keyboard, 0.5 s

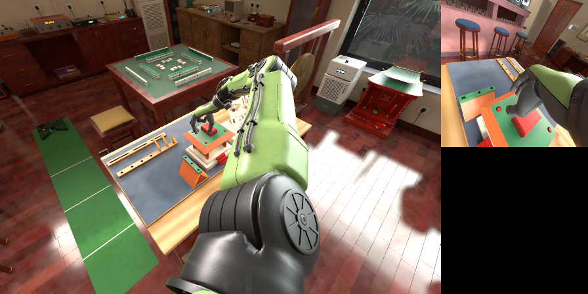R -78 545 620, -9 98 -19, -98 -6 18, 34, tips 15 22 124, 24 71 125, 6 70 125, -10 40 66. Base. Head -70 46. Camera 743, 0 72 69, 100 0 0

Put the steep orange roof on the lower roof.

> a24 f22 s51 i14 q31 j7 x2
